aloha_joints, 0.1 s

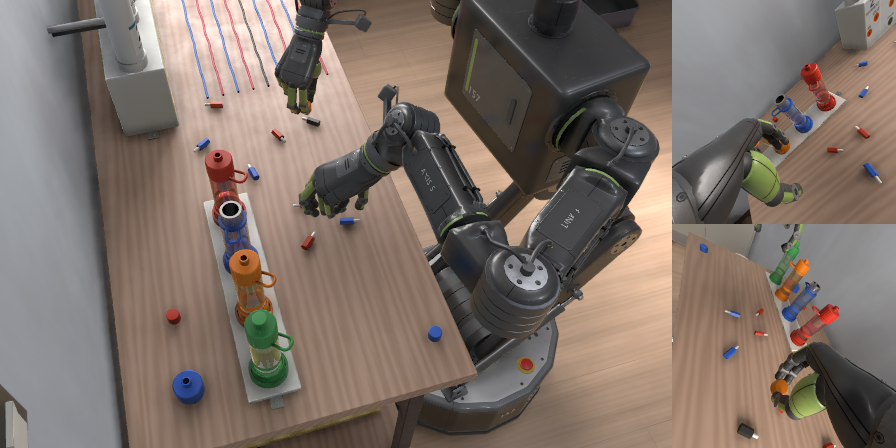R joints 87 102 -99 136 87 -46 -7, 313 -308 122, -1 0 -100, 77 64 -1, 16, tips 15 31 124, 24 62 125, 6 63 125, -10 42 56, -22 42 51. L joints 97 30 -89 128 60 -82 81, 395 14 204, 0 -2 -100, -94 34 -1, 60, tips 15 -9 124, 24 -84 125, 7 -85 126, -10 -40 66, -21 -39 60. Torso joints 406. Base. Camera 700 644 1120, -25 -53 -81, -90 43 0
[1.691, 0.528, -1.561, 2.236, 1.055, -1.424, 1.418, 0.63, 0.015, -0.009, 0.124, 0.024, -0.084, 0.125, 0.007, -0.085, 0.126, -0.010, -0.040, 0.066, -0.021, -0.039, 0.060, 1.525, 1.777, -1.722, 2.377, 1.510, -0.795, -0.125, 0.17, 0.015, 0.031, 0.124, 0.024, 0.062, 0.125, 0.006, 0.063, 0.125, -0.010, 0.042, 0.056, -0.022, 0.042, 0.051, 0.406, 0.000, 0.000, 0.000]

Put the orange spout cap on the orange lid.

[1.691, 0.533, -1.560, 2.249, 1.060, -1.430, 1.423, 0.63, 0.015, -0.009, 0.124, 0.024, -0.084, 0.125, 0.007, -0.085, 0.126, -0.010, -0.040, 0.066, -0.022, -0.039, 0.059, 1.539, 1.590, -1.669, 2.376, 1.402, -0.843, 0.129, 0.01, 0.017, 0.048, 0.119, 0.023, 0.053, 0.123, 0.006, 0.055, 0.122, -0.011, 0.042, 0.056, -0.021, 0.042, 0.051, 0.406, 0.000, 0.000, 0.000]
